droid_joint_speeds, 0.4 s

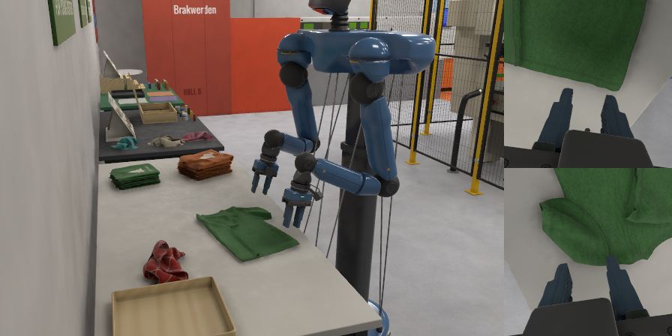R joints -26 -32 144 -10 -100 -55, 272 -164 104, 26 -6 -96, 94 -20 27, 40. L joints -19 -22 137 -5 -102 -72, 324 151 92, 24 0 -97, -97 -1 -24, 35. Torso joints 697. Base. Camera 1197 1412 800, -47 -83 -31, -87 49 0

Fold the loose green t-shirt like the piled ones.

[-0.07, -0.01, -0.14, 0.17, 0.07, -0.45, 0.66, -0.05, -0.02, -0.14, 0.05, 0.03, 0.08, 0.63, 0.000, 0.000, 0.000, 0.000]
